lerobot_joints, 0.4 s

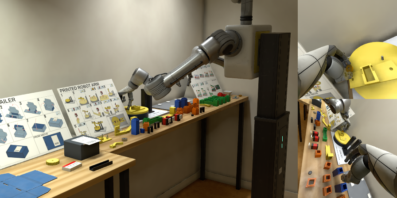R joints 30 51 -37 133 51 -74 20, 527 -156 192, 0 0 -100, 67 75 0, 43, tips 14 21 134, 26 80 135, 7 80 135, -11 43 71. L joints 38 41 -50 97 22 -74 69, 702 243 87, 0 -2 -100, -98 -21 1, 23, tips 16 -32 134, 25 -72 135, 7 -71 135, -11 -46 60. Torso joints 803. Base. Camera -759 2057 604, 57 -80 -20, -82 -58 0
{"right_j1.pos": 29.7, "right_j2.pos": 50.6, "right_j3.pos": -37.4, "right_j4.pos": 133.4, "right_j5.pos": 50.7, "right_j6.pos": -74.4, "right_j7.pos": 20.4, "right_grip.pos": 41, "right_thumb_x.pos": 13.7, "right_thumb_y.pos": 20.9, "right_thumb_z.pos": 134.3, "right_index_x.pos": 25.7, "right_index_y.pos": 79.8, "right_index_z.pos": 135.0, "right_middle_x.pos": 7.3, "right_middle_y.pos": 80.2, "right_middle_z.pos": 135.3, "right_ring_x.pos": -10.7, "right_ring_y.pos": 43.4, "right_ring_z.pos": 71.3, "left_j1.pos": 37.9, "left_j2.pos": 41.2, "left_j3.pos": -50.2, "left_j4.pos": 96.8, "left_j5.pos": 21.7, "left_j6.pos": -73.8, "left_j7.pos": 68.6, "left_grip.pos": 22, "left_thumb_x.pos": 15.6, "left_thumb_y.pos": -32.1, "left_thumb_z.pos": 133.8, "left_index_x.pos": 25.2, "left_index_y.pos": -72.2, "left_index_z.pos": 135.0, "left_middle_x.pos": 7.0, "left_middle_y.pos": -70.7, "left_middle_z.pos": 135.0, "left_ring_x.pos": -10.9, "left_ring_y.pos": -46.5, "left_ring_z.pos": 59.9, "t1.pos": 803.2, "forward.pos": 0.0, "left.pos": 0.0, "turn_left.pos": 0.0}

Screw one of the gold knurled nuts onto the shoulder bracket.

{"right_j1.pos": 29.9, "right_j2.pos": 50.7, "right_j3.pos": -37.3, "right_j4.pos": 133.5, "right_j5.pos": 50.9, "right_j6.pos": -74.5, "right_j7.pos": 20.6, "right_grip.pos": 41, "right_thumb_x.pos": 13.5, "right_thumb_y.pos": 21.0, "right_thumb_z.pos": 134.3, "right_index_x.pos": 25.8, "right_index_y.pos": 79.9, "right_index_z.pos": 135.0, "right_middle_x.pos": 7.1, "right_middle_y.pos": 81.1, "right_middle_z.pos": 135.0, "right_ring_x.pos": -10.7, "right_ring_y.pos": 43.4, "right_ring_z.pos": 71.4, "left_j1.pos": 42.4, "left_j2.pos": 24.8, "left_j3.pos": -45.2, "left_j4.pos": 81.9, "left_j5.pos": 11.0, "left_j6.pos": -106.2, "left_j7.pos": 103.7, "left_grip.pos": 23, "left_thumb_x.pos": 15.4, "left_thumb_y.pos": -29.9, "left_thumb_z.pos": 133.9, "left_index_x.pos": 26.2, "left_index_y.pos": -71.8, "left_index_z.pos": 135.0, "left_middle_x.pos": 7.0, "left_middle_y.pos": -70.5, "left_middle_z.pos": 134.9, "left_ring_x.pos": -10.9, "left_ring_y.pos": -43.5, "left_ring_z.pos": 71.7, "t1.pos": 801.5, "forward.pos": 0.0, "left.pos": -0.1, "turn_left.pos": 0.0}
